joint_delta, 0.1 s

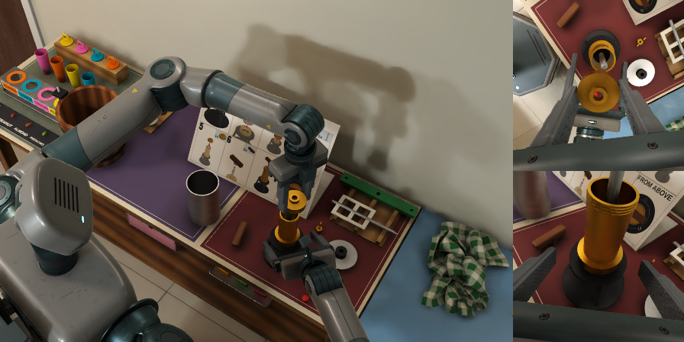R joints 58 59 -75 123 -114 33 3, 577 -130 881, 41 71 -57, 87 -50 1, 121. L joints 104 -1 -85 80 -78 97 160, 570 -132 1074, 1 0 -100, 98 -21 1, 58. Torso joints 666. Base. Camera -99 -612 2198, 46 42 -78, 69 -72 2

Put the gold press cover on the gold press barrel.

R490466500477473506516500 L502493488495509492526490 B500500500
